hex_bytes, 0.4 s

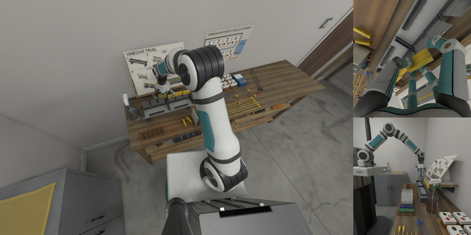R -92 673 616, 1 99 14, -4 -14 99, 17, tips 0 -10 147, 58 -19 147, 11 16 149, -11 17 149, -58 -19 147. Base. Head -5 58. Camera 892, 0 85 53, 100 0 0

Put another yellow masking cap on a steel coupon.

8778BC8287C289B518FCC800800800800800800800800800800800800800800800800800800800800
